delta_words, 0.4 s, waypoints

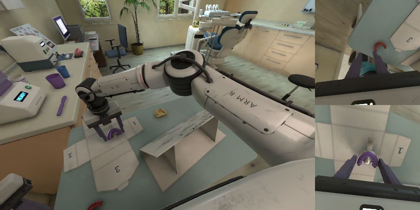R -213 467 271, 3 100 -4, 83 0 55, 74. L -283 426 -31, 43 88 -19, 40 0 91, 36. Base. Camera 1369, 0 70 71, 100 0 0

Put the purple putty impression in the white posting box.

R down 26 near 2 ccw 1 close 5 L right 0
